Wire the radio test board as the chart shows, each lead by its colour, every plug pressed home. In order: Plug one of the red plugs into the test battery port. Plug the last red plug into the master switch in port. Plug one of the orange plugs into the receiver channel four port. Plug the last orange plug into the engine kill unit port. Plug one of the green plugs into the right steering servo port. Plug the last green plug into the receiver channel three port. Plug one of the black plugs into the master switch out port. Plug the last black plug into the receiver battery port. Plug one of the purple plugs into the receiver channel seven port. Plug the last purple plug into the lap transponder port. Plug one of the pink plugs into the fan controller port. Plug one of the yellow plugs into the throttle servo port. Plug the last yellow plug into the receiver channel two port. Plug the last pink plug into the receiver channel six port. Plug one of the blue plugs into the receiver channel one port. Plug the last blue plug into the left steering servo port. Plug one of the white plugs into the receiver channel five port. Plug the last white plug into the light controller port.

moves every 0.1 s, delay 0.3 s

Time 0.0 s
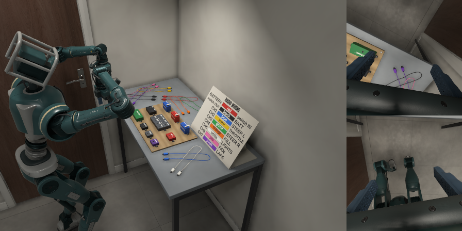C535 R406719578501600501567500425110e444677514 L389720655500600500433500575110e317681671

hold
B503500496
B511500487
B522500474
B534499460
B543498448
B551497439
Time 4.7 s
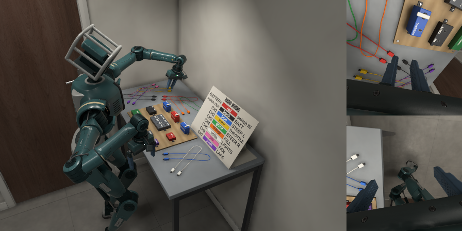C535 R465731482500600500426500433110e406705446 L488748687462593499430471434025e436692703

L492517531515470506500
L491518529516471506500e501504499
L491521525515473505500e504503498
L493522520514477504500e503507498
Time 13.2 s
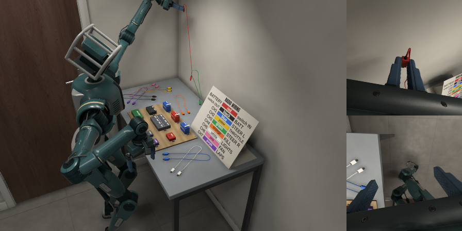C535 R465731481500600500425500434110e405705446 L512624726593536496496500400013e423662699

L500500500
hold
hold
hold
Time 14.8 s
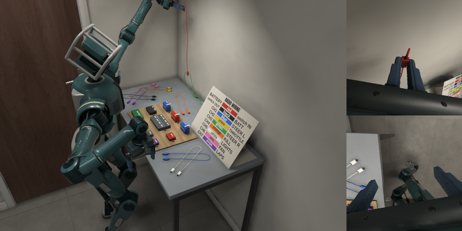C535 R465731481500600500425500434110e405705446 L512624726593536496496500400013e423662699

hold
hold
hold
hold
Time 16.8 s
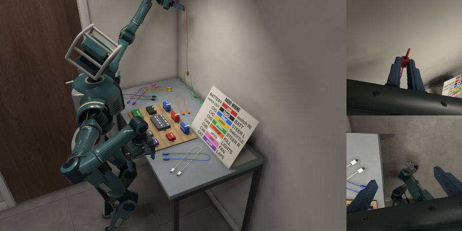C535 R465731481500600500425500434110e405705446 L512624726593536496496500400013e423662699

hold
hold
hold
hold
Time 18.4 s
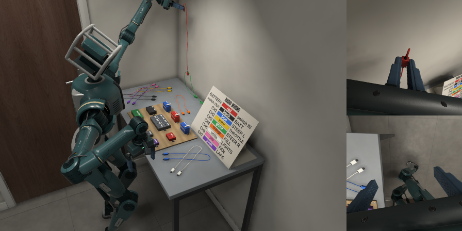C535 R465731481500600500425500434110e405705446 L512624726593536496496500400013e423662699

hold
hold
hold
hold
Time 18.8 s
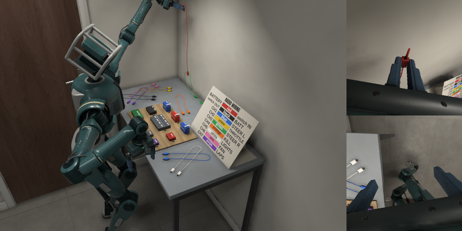C535 R465731481500600500425500434110e405705446 L512624726593536496496500400013e423662699

hold
hold
hold
hold
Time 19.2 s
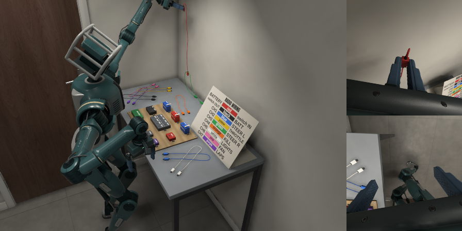C535 R465731481500600500425500434110e405705446 L512624726593536496496500400013e423662699

hold
hold
hold
hold
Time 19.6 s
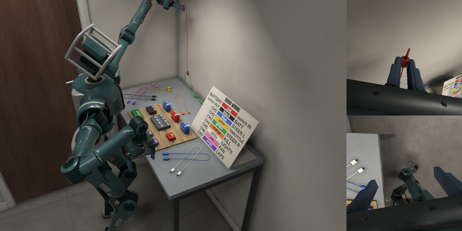C535 R465731481500600500425500434110e405705446 L512624726593536496496500400013e423662699

hold
hold
hold
hold
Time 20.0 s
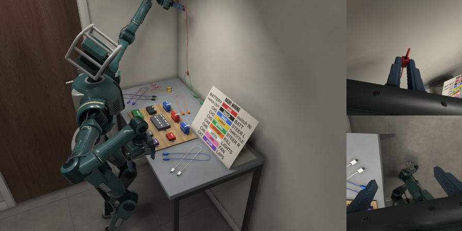C535 R465731481500600500425500434110e405705446 L512624726593536496496500400013e423662699

hold
hold
L497504500
L492509499500501500500
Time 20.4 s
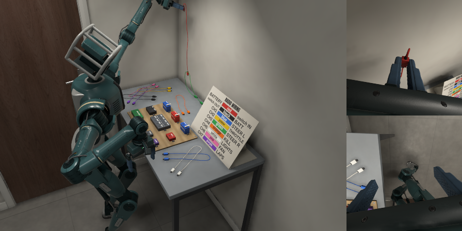C535 R465731481500600500425500434110e405705446 L512624726593536496496500400013e423662699

L484519499500502500500
L477529496500504501500
L469539494500506502500
L465543491500508502500
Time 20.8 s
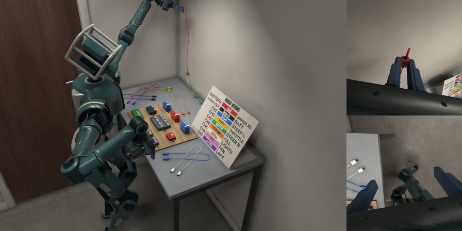C535 R465731481500600500425500434110e405705446 L509628725593536496495500400013e418668704

L463545488501509503500
L465543486501509503500
L471535487500508502500
L477527489500506502500
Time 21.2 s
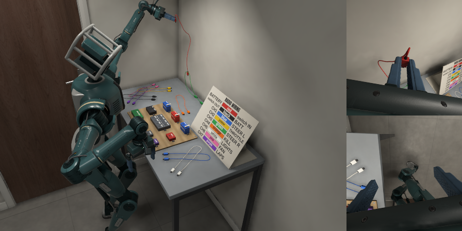C535 R465731481500600500425500434110e405705446 L495645722592538487486501401013e403685713

L484520490500505502500
L487517491500504501500
L487515492500504501500
L487516491500504501500
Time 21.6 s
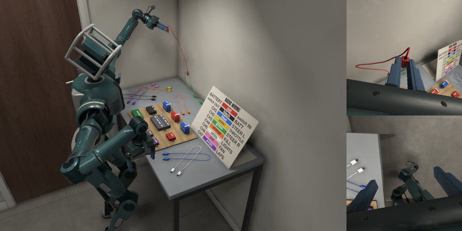C535 R465731481500600500425500434110e405705446 L484659716589540479476501403013e392695714

L484519488500504501500
L480523484501505501500e481520497
L473529476501507502500e477526495
L469535470501509502500e471529492
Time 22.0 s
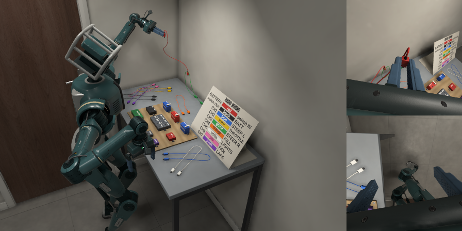C535 R465731481500600500425500434110e405705446 L479665712588541475472501404013e385701714

L467536465500510502500e470530489
L466537462500510502500e470532486
L466535461500511502500e472531484
L499500500500500500500
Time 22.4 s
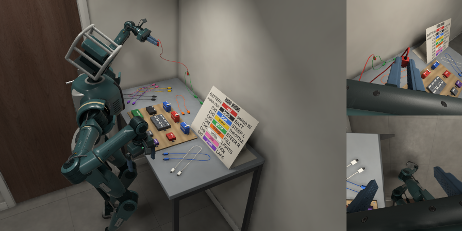C535 R465731481500600500425500434110e405705446 L467679700583543466461501408013e374713711

hold
L499501500500500500500
L500500501
hold
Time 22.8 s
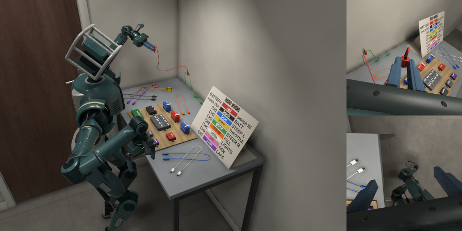C535 R465731481500600500425500434110e405705446 L465681697583544464459502409013e372715710

hold
hold
hold
hold
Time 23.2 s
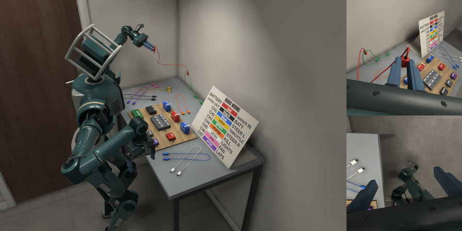C535 R465731481500600500425500434110e405705446 L465681697582544464459502409013e372715710

hold
hold
hold
hold
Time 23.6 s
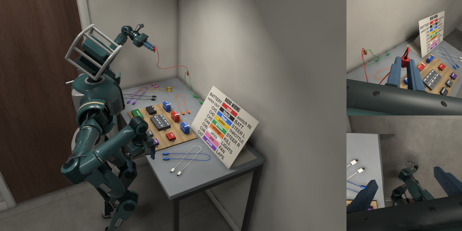C535 R465731481500600500425500434110e405705446 L465681697582544464459502409013e372715710

hold
L500501498503503501500
L500502496507507502500
L501504492513512504500
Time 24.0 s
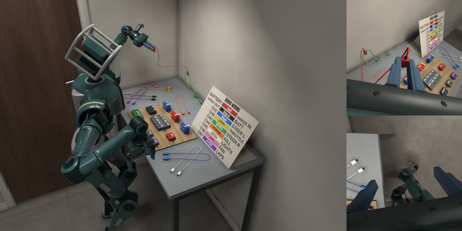C535 R465731481500600500425500434110e405705446 L465681697582544464459502409013e372715710

L501506488518518506500
L500508485521522508500
L500509484521524508500
L499509484520525507500
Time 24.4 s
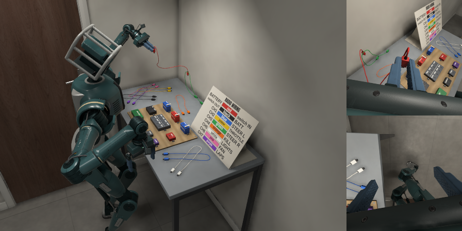C535 R465731481500600500425500434110e405705446 L465684693570558458440517422013e376710712

L499509485519525507500
L499508486517524507500
L498508486515525507500
L498509485514525507500
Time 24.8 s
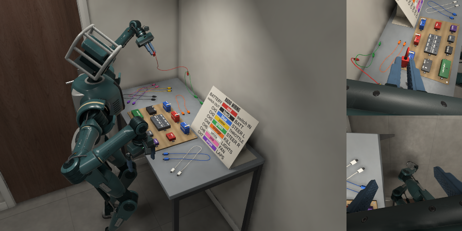C535 R465731481500600500425500434110e405705446 L465687687549575456417526451013e386701714

L498510485514526507500
L497510484514528507500
L496510483514530508500e525482496
L496511483512530508500e521480495
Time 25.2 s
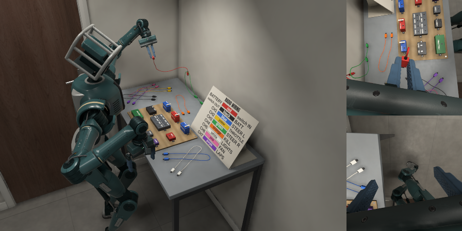C535 R465731481500600500425500434110e405705446 L464691680525588461403523491013e397693714

L495511483511529509500e516474493
L494512483510530509500e513470491
L494512482510531510500e514469489
L494512482508531511500e515469487
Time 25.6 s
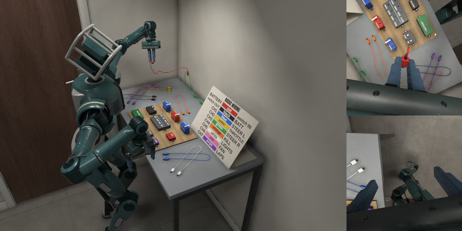C535 R465731481500600500425500434110e405705446 L462696673498596473408509538013e406684712

L493513482507531512500e518470484
L492514482507531512500e520474483
L491514481506531513500e523477482
L490514480505531514500e525480481
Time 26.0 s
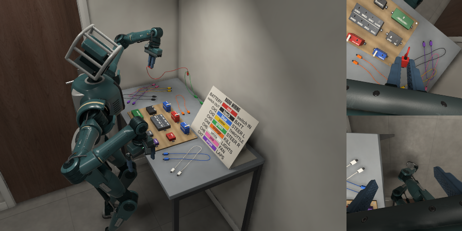C535 R465731481500600500425500434110e405705446 L459702664471596495440486579013e413671707

L489515480504531514500e527483479
L488516480503530515500e529487477
L488516480503529516500e531490475
L486517478503530517500e532489470
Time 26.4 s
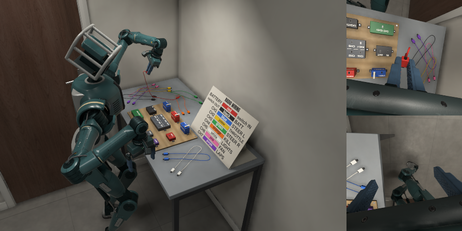C535 R465731481500600500425500434110e405705446 L455708656456588519485472595013e424662698

L485518477502529517500e531487465
L483519477502528518500e533493463
L482521476502527519500e537502461
L480524475502527520500e540510458
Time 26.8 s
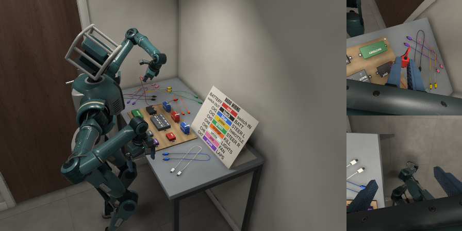C535 R465731481500600500425500434110e405705446 L449716646449574545535470589013e437657685

L478528475502526520500e541517453
L478537480502524520500e541528452
L479547486502522519500e539539453
L486554498502518515500e532547465
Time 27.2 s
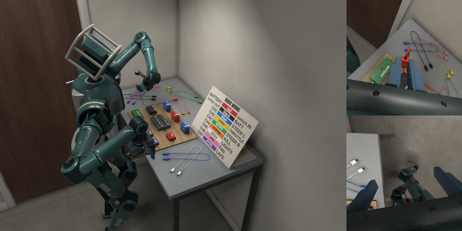C535 R465731481500600500425500434110e405705446 L441725637451559565570481569013e454660667

L494556509501513511500e523549481
L498552513500506506500e514541492
L498543512
L498530508
